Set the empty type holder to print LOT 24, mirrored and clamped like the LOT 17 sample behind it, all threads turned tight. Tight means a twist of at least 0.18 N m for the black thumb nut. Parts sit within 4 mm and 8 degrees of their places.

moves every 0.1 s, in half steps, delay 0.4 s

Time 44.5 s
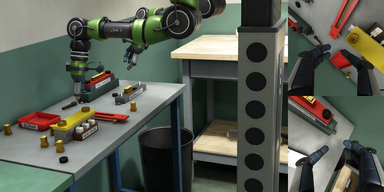C518 R476607708452582531485457589037t500472645i512527647m488526646e565539651 L435602582481586547504549413026t500522645i512479647m488479646e528540543

L438530373482430460500
L450548392485436469500
L462562415488446477500
L479552448491464487500
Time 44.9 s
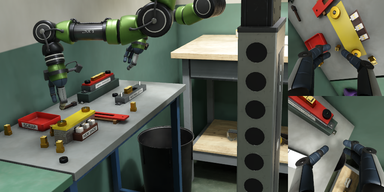C518 R476607708452582531485457589037t500472645i512527647m488526646e565539651 L423604558490594533549533419026t500522645i512479647m488479646e509538545

L491528473
hold
hold
hold
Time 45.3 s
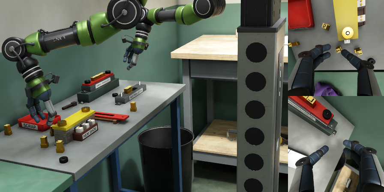C518 R475607708452582531485457589037t500472645i512527647m488526646e565539651 L414613540497597523579516441026t500522645i512479647m488479646e487530541

hold
hold
L503500506
L503498510500498502500
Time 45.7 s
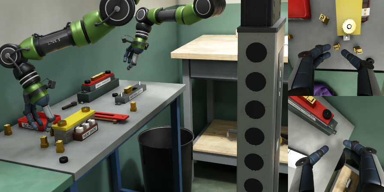C518 R476607708452582531485457589037t500472645i512527647m488526646e565539651 L414615538498598521582514445026t500522645i512479647m488479646e481528540

L505498512
L505498510
L505498506
hold
hold
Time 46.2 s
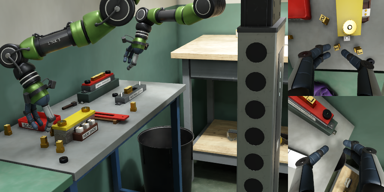C518 R475607708452582531485457589037t500472645i512527647m488526646e565539651 L413615539497598521582514445026t500522645i512479647m488479646e482528541

hold
L504518500
L504538500i500501500
L504548500502502500500t500497499i500503499m500502499
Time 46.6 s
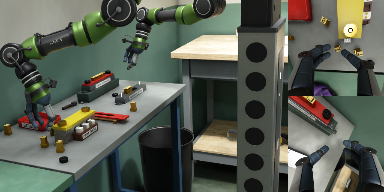C518 R476607708452582531485457589037t500472645i512527647m488526646e565539651 L414615540497598521582514445026t500522645i512479647m488479646e482528541

L504542500t500497500i500504500m500503500
L502530500t500496500i500505500m500504500
L502520500t500496501
L502510500t500496500i500505500m500504500
